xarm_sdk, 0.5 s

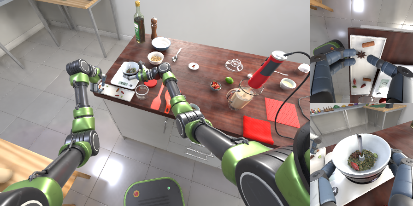R 788 36 59, 71 61 -35, 65 -76 0, 99, tips 0 -57 145, 12 59 146, -12 58 146. L 709 231 18, 0 -1 -100, 89 -46 0, 22, tips 0 20 129, 12 -19 131, -12 -19 131. Base. Head -9 56. Camera 106 -9 696, 55 -8 -83, -15 -99 0
right.set_servo_cartesian([787.7, 36.5, 59.1, 179.2, -69.5, 41.4])
right.set_gripper_position(666)
right.move_thumb(0.0, -57.3, 145.4)
right.move_index(11.5, 58.8, 146.5)
right.move_middle(-11.5, 58.5, 146.4)
left.set_servo_cartesian([708.6, 230.5, 18.2, 179.9, 0.4, 62.4])
left.set_gripper_position(148)
left.move_thumb(0.0, 20.1, 129.4)
left.move_index(11.5, -18.8, 130.7)
left.move_middle(-11.5, -19.2, 130.6)
base.move(0.0, 0.0, 0.0)
head.move(-8.5, 56.1)

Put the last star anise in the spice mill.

right.set_servo_cartesian([787.5, 36.2, 59.7, 179.3, -69.5, 41.3])
right.set_gripper_position(568)
right.move_thumb(0.0, -28.3, 145.4)
right.move_index(11.5, 34.5, 146.9)
right.move_middle(-11.5, 34.6, 147.4)
left.set_servo_cartesian([708.1, 231.2, 8.4, 179.9, 0.3, 62.7])
left.set_gripper_position(146)
left.move_thumb(0.0, 20.0, 129.4)
left.move_index(11.5, -18.0, 130.5)
left.move_middle(-11.5, -18.7, 130.4)
